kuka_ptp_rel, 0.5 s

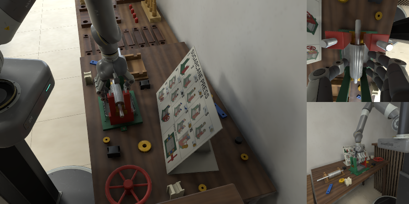R joints -17 39 34 132 -64 28 -108, 313 295 124, 0 1 -100, -94 -34 0, 55, tips 0 -41 176, 30 37 178, 0 37 178, -30 37 179. Torso joints 883. Base. Camera 532 -427 845, -6 68 -73, 100 9 0

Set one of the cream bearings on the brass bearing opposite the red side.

PTP_REL {A1 1.36, A2 -10.80, A3 10.75, A4 8.26, A5 8.63, A6 2.85, A7 1.43}
GRIP(52.5)
